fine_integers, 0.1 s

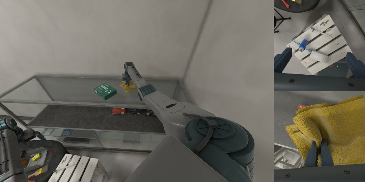R 792 -530 1054, 19 2 -98, -45 -89 -11, 7. L 724 240 991, 0 0 -100, 0 -100 0, 110. Camera 120 -59 1617, 58 -52 -62, -67 -75 0
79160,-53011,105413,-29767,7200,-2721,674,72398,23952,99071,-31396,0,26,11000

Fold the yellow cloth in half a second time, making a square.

79089,-53152,106099,-29766,7193,-2692,401,72442,23938,99032,-31400,1,10,11000
